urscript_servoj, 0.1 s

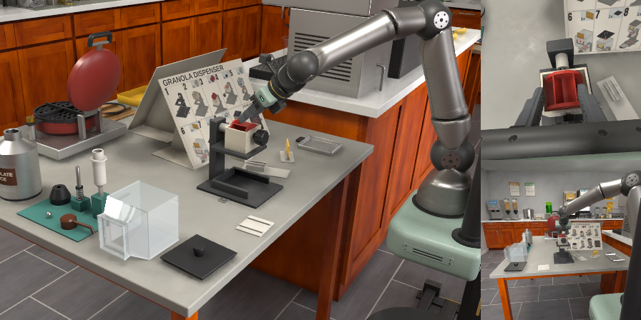R joints -8 14 39 103 -57 46 -99, 533 299 233, 68 -1 -73, -4 -100 -3, 44. Torso joints 375. Base. Camera -173 1480 709, 48 -78 -41, -84 -54 4
servoj([-0.1429, 0.2423, 0.6803, 1.8027, -0.9861, 0.8088, -1.7353])
rq_move(152)
set_torso([0.375])
set_base([0.000, 0.000, 0.0000])

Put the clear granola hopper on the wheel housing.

servoj([-0.1792, 0.2736, 0.7116, 1.6903, -0.8424, 0.9340, -1.6945])
set_base([0.000, 0.000, -0.0004])
